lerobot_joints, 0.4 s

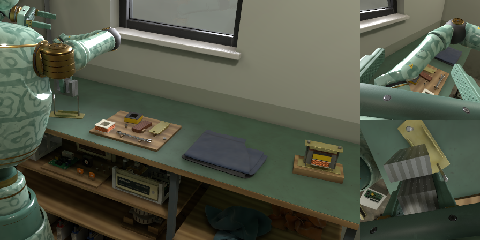R joints 101 13 -106 90 -113 89 -31, 471 -24 154, 1 -1 -100, 99 -16 1, 40. L joints 113 50 -87 136 60 -27 -126, 401 -11 471, 38 -91 -18, -92 -35 -15, 110. Torso joints 342. Base. Camera -1065 -927 815, 89 20 -42, 25 -97 7
{"right_j1.pos": 101.0, "right_j2.pos": 13.2, "right_j3.pos": -106.2, "right_j4.pos": 90.1, "right_j5.pos": -112.5, "right_j6.pos": 89.3, "right_j7.pos": -31.1, "right_grip.pos": 36, "left_j1.pos": 112.5, "left_j2.pos": 50.2, "left_j3.pos": -87.0, "left_j4.pos": 135.9, "left_j5.pos": 60.4, "left_j6.pos": -26.8, "left_j7.pos": -126.4, "left_grip.pos": 100, "t1.pos": 342.1, "forward.pos": 0.0, "left.pos": 0.0, "turn_left.pos": 0.0}

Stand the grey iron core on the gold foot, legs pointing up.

{"right_j1.pos": 101.6, "right_j2.pos": 5.9, "right_j3.pos": -106.1, "right_j4.pos": 86.5, "right_j5.pos": -110.5, "right_j6.pos": 88.7, "right_j7.pos": -44.1, "right_grip.pos": 27, "left_j1.pos": 112.4, "left_j2.pos": 50.2, "left_j3.pos": -86.9, "left_j4.pos": 136.0, "left_j5.pos": 60.2, "left_j6.pos": -26.9, "left_j7.pos": -126.1, "left_grip.pos": 100, "t1.pos": 342.5, "forward.pos": 0.1, "left.pos": 0.0, "turn_left.pos": 0.0}
